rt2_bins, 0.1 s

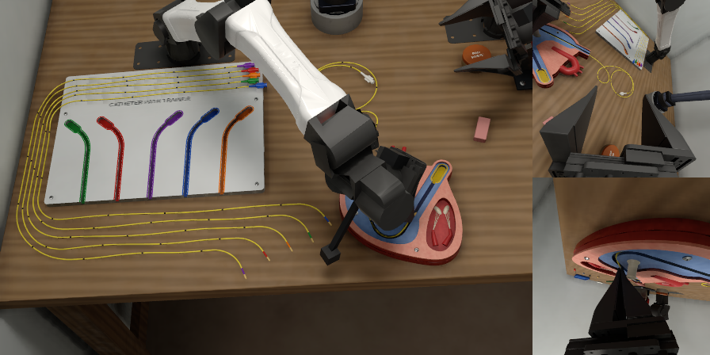R 465 77 26, -22 63 -74, -73 -61 -31, 1. L 239 167 158, 1 -90 -45, -89 -21 40, 75. Camera 940 -49 966, -51 -8 -85, 1 99 -11

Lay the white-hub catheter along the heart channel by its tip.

0 121 133 128 127 128 134 255 128 128 128 128 128 128 0
